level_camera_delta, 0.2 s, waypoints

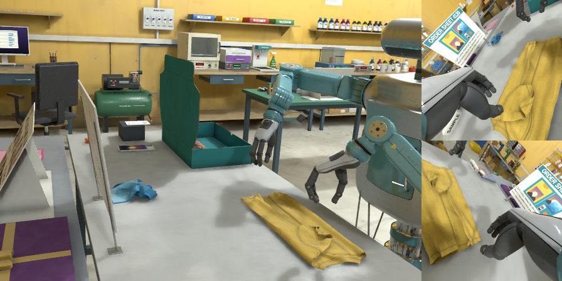R 197 435 1338, -1 100 0, -64 -1 -77, 31, tips 15 24 124, 21 70 125, 4 70 125. L 323 425 1021, 0 100 1, 99 0 -17, 32, tips 15 -23 124, 21 -70 125, 4 -70 125. Base. Camera 568, 1 27 96, 100 -5 0

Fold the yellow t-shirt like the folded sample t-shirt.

R502501501500497500505t500496500i500503500m500504500 L497501505500503500505t500503500i500497500m500496500 B500500500
